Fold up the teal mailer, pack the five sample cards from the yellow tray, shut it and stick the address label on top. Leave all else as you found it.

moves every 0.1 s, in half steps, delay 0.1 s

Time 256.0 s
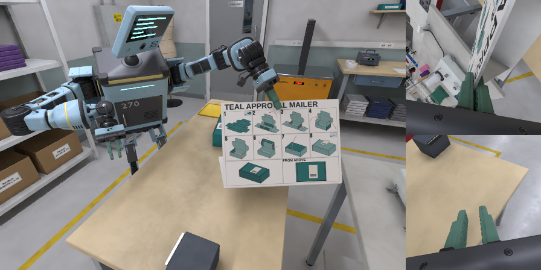C531 R405623419530564430408500461019e316585434 L561574420544577455499551586003e521548520

hold
hold
hold
hold
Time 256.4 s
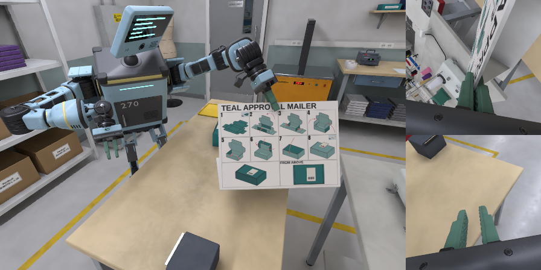C531 R403623420529564429407500462019e313585436 L560574419544577454500551586003e520548518

L485498505499510498500
L466496508497520499500
L455494513498528501500
L449496514498532501500
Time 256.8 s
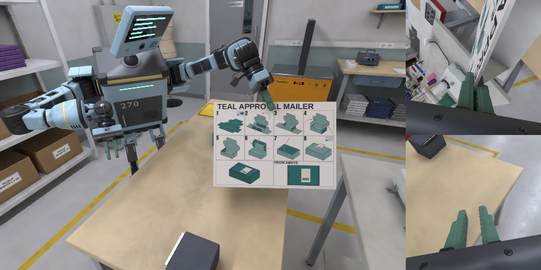C531 R403623420529564429407500462019e313585436 L555574420539577450509551585003e523548521

L446496511497536499500
L441496510497538499500
L437496510500542500500
L434496509500544500500
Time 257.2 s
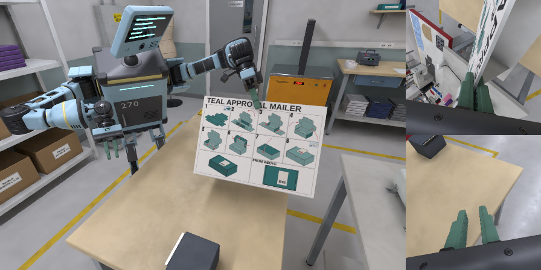C531 R403623420529564429407500462019e313585436 L543574422524577441532551580003e528549529

L429496507497548499500
L424498507497550499500
L423498510498552501500
L423498510498552501500
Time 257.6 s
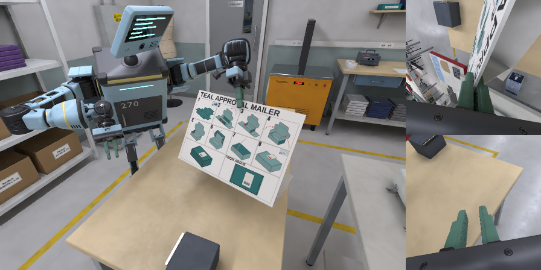C531 R403623420529564429407500462019e313585436 L527574424500577437560551562003e530552533

L421498509497554499500e501508493
L421498509499554498500e496504486
L421498509500554500500e494506481
L423498508498554501500
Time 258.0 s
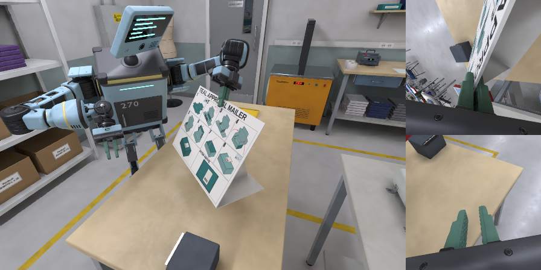C531 R403623420529564429407500462019e313586436 L510574426475578442580550533003e531554532

L421498509498554501500
L422500510498554501500
L422498510498552501500
L423498510498552501500
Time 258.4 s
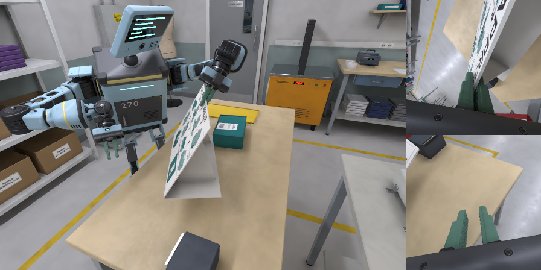C531 R403623420529564429407500462019e313585436 L492574428453578458586551497003e528556525

L424498507498552501500
L426502506498550501500
L433518507498546501500
L446538506500536500500
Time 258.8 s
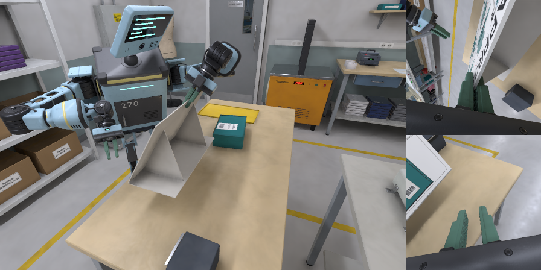C531 R403623420529564429407500462019e313585436 L476575429441578479579550464003e522557514

L469556505501522502500
L487566501
L500566500e513526505
L501560502
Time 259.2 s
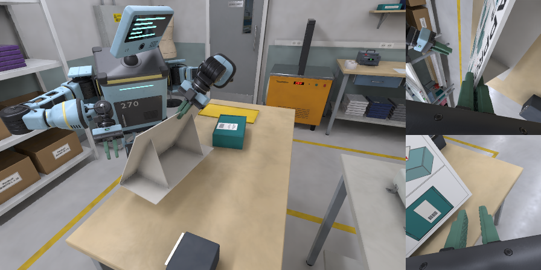C531 R403623420529564429407500462019e313585436 L470587430438577487573550453003e520564510

L501550502
L500542500
L500530500
L501522502
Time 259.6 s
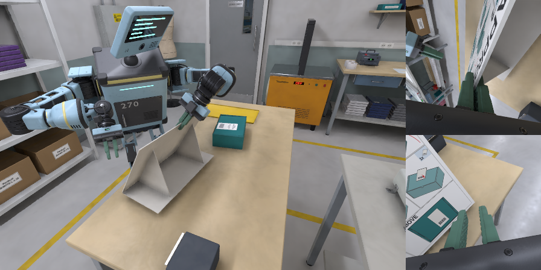C531 R403623420529564429407500462019e313586436 L470598430438577487573550454003e522568511

L500514500
L500510500501500502517
L498506501
hold
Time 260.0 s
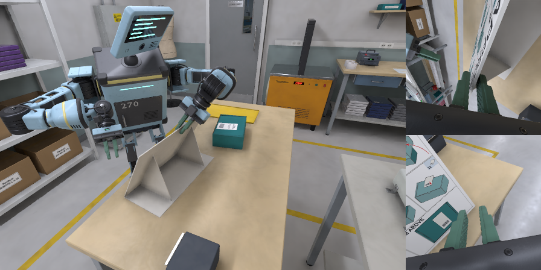C531 R403623420529564429407500462019e313586436 L470601430438577487573551454019e523570511

hold
L500500500500500500520
hold
hold
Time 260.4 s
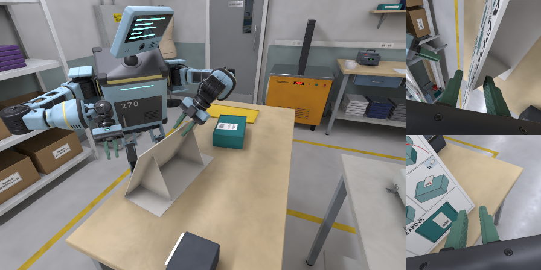C531 R403623420529564429407500462019e313586436 L470602430438577487573551454039e523571512

hold
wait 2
R500500500500500500515 L527466506500500500509
R500500500500500500530 L553434512500500500510
L560424513
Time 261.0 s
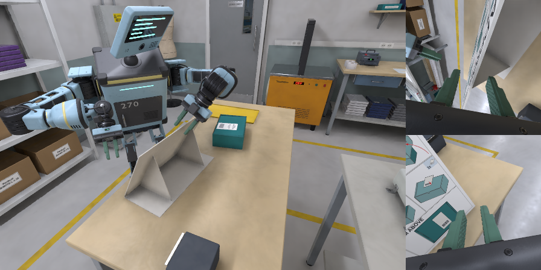C531 R403623420529564429407500462031e313586436 L474597431438577487573551454049e523570512

L551438511502502499500
L530462504
hold
hold
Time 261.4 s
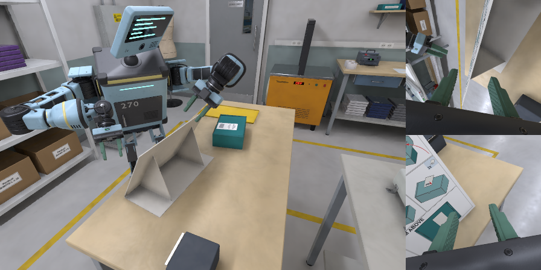C531 R403623420529564429407500462049e313586436 L483586433438577488572551454050e523564513

hold
hold
hold
hold
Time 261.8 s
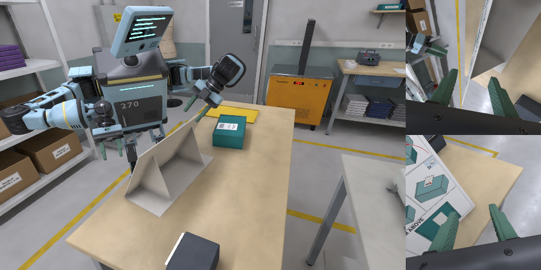C531 R403623420529564429407500462049e313586436 L483586433438577488572551454050e523564513

hold
hold
hold
hold
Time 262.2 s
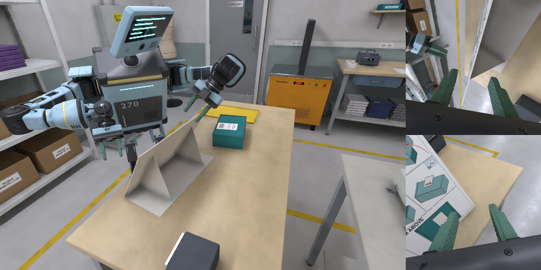C531 R403623420529564429407500462049e313586436 L483586433438577488572551454050e523564513

done
